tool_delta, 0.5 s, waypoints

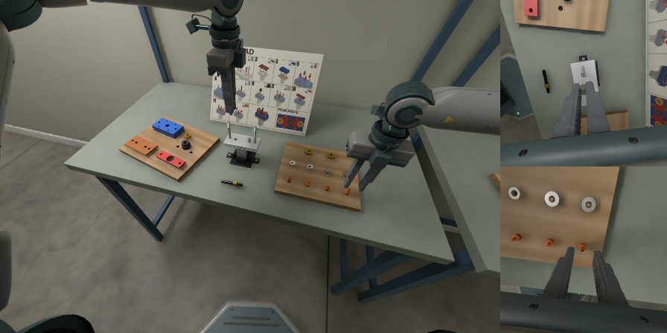R 302 475 341, 0 100 -1, 96 0 -27, 30. L -58 335 522, -1 100 -1, 27 1 96, 9. Base. Head 2 49. Camera 1400, 0 76 65, 100 0 0

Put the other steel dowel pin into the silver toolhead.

R500500500 L491501581500500500491 B500500500
